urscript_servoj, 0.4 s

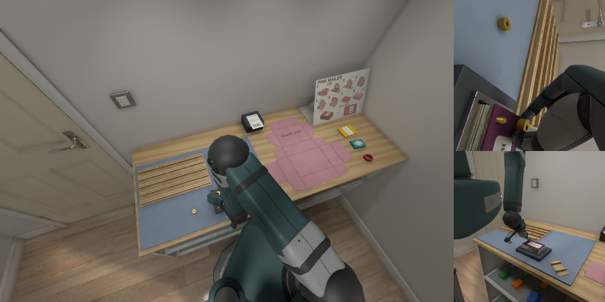R joints -65 68 129 -67 -52, 259 377 70, 60 15 -79, -24 97 0, 5, tips 14 34 124, 16 63 125, 7 44 71. Torso joints 837. Base. Head 26 57. Camera 3 204 955, 48 24 -84, 44 -90 0
servoj([-1.1274, 1.1826, 2.2439, -1.1774, -0.9135])
rq_move(243)
set_thumb([0.014, 0.034, 0.124])
set_index([0.016, 0.063, 0.125])
set_middle([0.007, 0.044, 0.071])
set_torso([0.837])
set_base([0.000, 0.000, 0.0000])
set_head([0.4562, 1.0006])

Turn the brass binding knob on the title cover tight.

servoj([-1.0613, 1.0578, 2.1934, -0.7754, -0.2076])
rq_move(255)
set_thumb([0.016, 0.044, 0.121])
set_index([0.017, 0.053, 0.122])
set_middle([0.007, 0.044, 0.066])
set_base([0.000, 0.000, 0.0002])
set_head([0.4542, 1.0004])
